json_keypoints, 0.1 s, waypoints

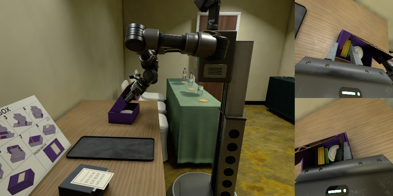R 576 -97 964, 76 -2 -65, -7 -100 -5, 2. L 544 124 1000, 70 -8 -71, 11 -97 21, 38. Base. Camera 246 1196 1299, 15 -95 -26, -99 -16 1
{"right": {"points": [484.7, -94.1, 1042.0, 576.9, -86.0, 964.7, 575.2, -108.2, 963.6]}, "left": {"points": [459.6, 133.2, 1085.2, 546.9, 95.8, 1006.3, 540.4, 152.5, 993.9]}, "base": [0.0, 0.0, 0.000]}

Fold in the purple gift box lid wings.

{"right": {"points": [486.5, -91.5, 1043.2, 577.7, -84.6, 964.8, 576.1, -104.8, 963.7]}, "left": {"points": [458.8, 176.9, 1107.7, 537.3, 118.1, 1032.7, 525.0, 167.3, 1003.9]}, "base": [0.1, 0.0, 0.000]}
